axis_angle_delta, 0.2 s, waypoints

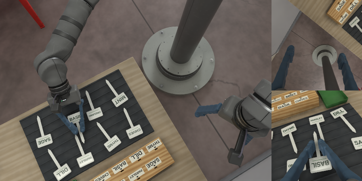R 791 -26 28, 38 59 -71, 84 -54 0, 8. L 527 323 242, 0 0 -100, 10 -99 0, 124. Camera 740 194 895, -21 -17 -96, -63 78 0

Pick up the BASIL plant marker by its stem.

right position: -2.4 0.2 1.2; rotation: 0.00 0.00 1.00 1.5; gripper: 0.7
left position: 0.0 0.0 0.0
